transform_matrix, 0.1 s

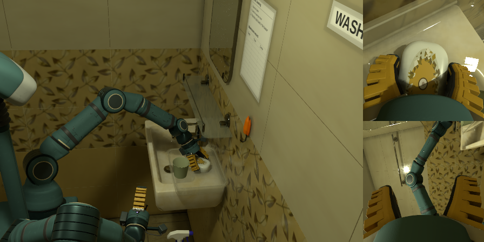R 425 -41 180, 25 94 21, 6 20 -98, 75. L 714 313 25, 50 -40 -76, -63 -78 0, 66. Camera 352 -1001 1092, 17 83 -53, 99 -16 5
right matrix: 0.966 0.055 0.253 0.425 -0.259 0.201 0.945 -0.041 0.001 -0.978 0.208 0.180; gripper: 0.075
left matrix: 0.597 -0.626 0.502 0.714 -0.479 -0.780 -0.404 0.313 0.644 0.001 -0.765 0.025; gripper: 0.066

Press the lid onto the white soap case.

right matrix: 0.966 0.056 0.253 0.425 -0.259 0.201 0.945 -0.041 0.002 -0.978 0.208 0.180; gripper: 0.074
left matrix: 0.597 -0.627 0.501 0.714 -0.479 -0.779 -0.404 0.313 0.643 0.001 -0.765 0.023; gripper: 0.080
